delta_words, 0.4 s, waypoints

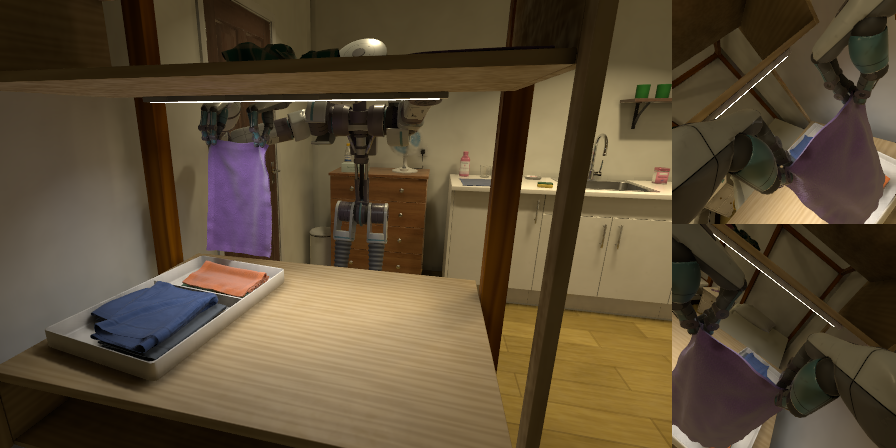R -420 73 1332, -8 98 -20, -22 -21 -95, 0, tips 22 47 154, 29 67 155, 5 60 155. L -248 75 1259, -9 98 -20, 63 21 75, 0, tips 21 -46 154, 31 -61 155, 6 -59 153. Base. Camera 1383, 0 27 96, 100 0 0

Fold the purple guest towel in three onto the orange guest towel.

R left 5 down 22 near 9 tipaway 0t503534485i500477489m502489494 L left 5 down 21 near 9 tipaway 0t505466485i497523490m500508496 B500500500
